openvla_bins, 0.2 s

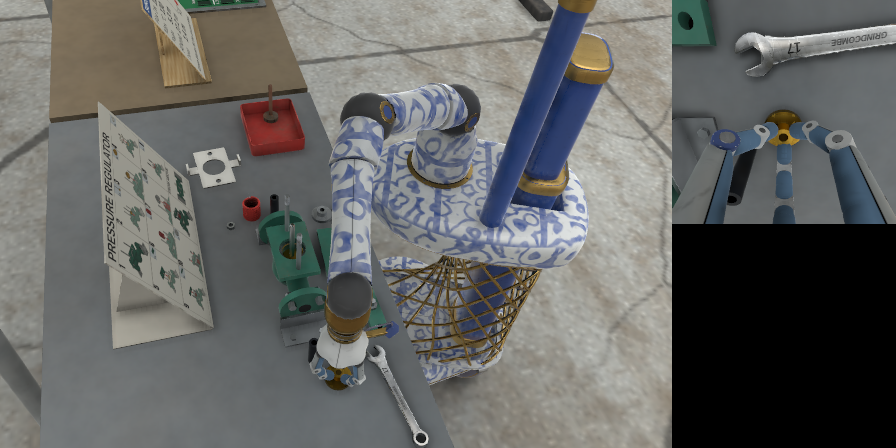R 6 277 1132, -6 66 75, -24 72 -65, 17, tips 0 -17 146, 14 8 146, -14 9 147. Base. Camera 1063, 7 -65 -76

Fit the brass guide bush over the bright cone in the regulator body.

128 125 125 128 128 128 4 128 128 128 128 128 128 128 128 128 128 128 128
